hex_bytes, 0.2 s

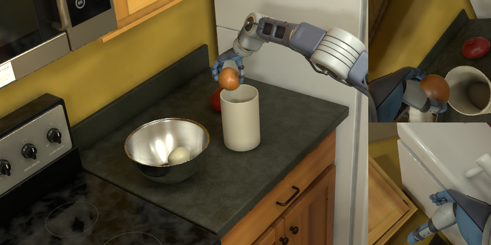R 455 628 1804, -97 -13 23, 24 -9 97, 81, tips 13 -10 103, 18 89 104, 3 90 105, -11 90 102. L 48 902 1661, -6 100 -4, 83 3 -55, 61, tips 13 -4 105, 18 -78 106, 4 -77 105, -11 -73 102. Camera 1163, -6 53 84, 99 10 0

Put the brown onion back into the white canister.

80080080080080080000080080080080080080080080080080080080095385386E7F87F380E6E1800800800800800800800800800800800800
